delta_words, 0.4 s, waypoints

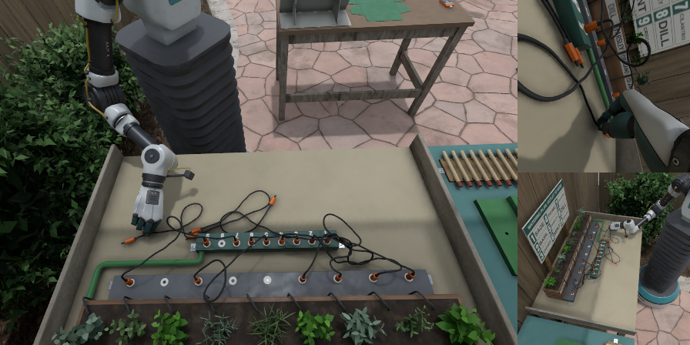R -364 742 301, -45 79 -42, 34 -29 -90, 0, tips 12 43 125, 17 51 126, 6 44 66, -10 41 59, -22 41 53. Base. Camera 758, -4 83 56, 100 4 0

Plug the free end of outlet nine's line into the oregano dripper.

R left 4 away 23 tipaway 0t504507498i500494498m500501501r500501500l500500501 B500500500
